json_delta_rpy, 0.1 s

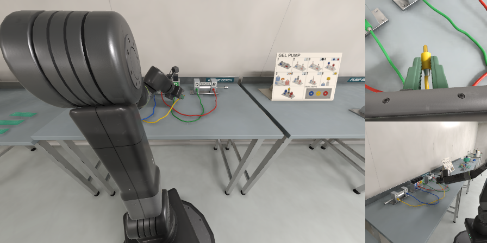R 472 -313 86, 33 -65 -68, -89 -45 0, 14. Base. Camera -93 -39 416, 69 -35 -63, -45 -89 0

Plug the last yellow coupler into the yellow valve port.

{"arm": {"position": {"x": 12.0, "y": 3.3, "z": -1.7}, "rotation": {"roll": 0.0, "pitch": 0.0, "yaw": 4.4}, "grip": 0.00}}
